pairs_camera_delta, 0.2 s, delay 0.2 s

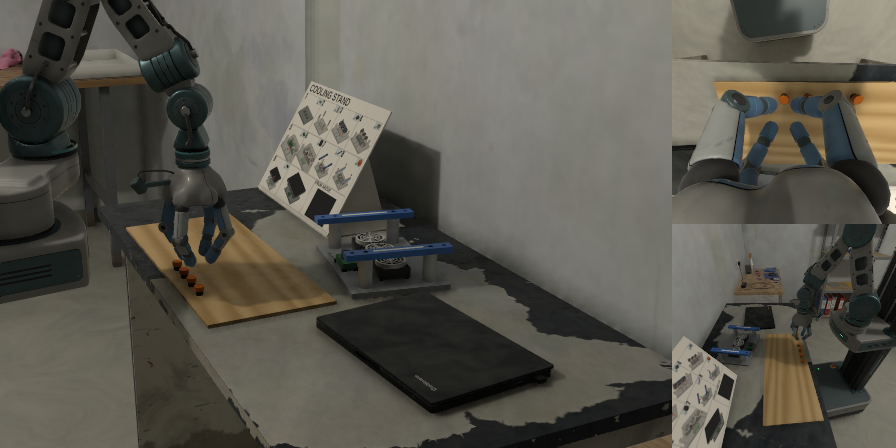R -245 50 1586, 0 95 32, 32 -30 90, 32, tips 0 -25 157, 25 0 157, 0 25 157, -25 0 158. Base. Camera 641, 1 -95 -32

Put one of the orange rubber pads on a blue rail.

position x=+1 y=+50 z=+16 rotation rx=+0.0 ry=+0.0 rz=-0.1 grip=+1 thumb thumb_x=+0 thumb_y=-1 thumb_z=+0 index index_x=+0 index_y=+0 index_z=+0 middle middle_x=+0 middle_y=+0 middle_z=+1 ring ring_x=+0 ring_y=+0 ring_z=+0 | base forward=+0 left=+0 turn_left=+0.0
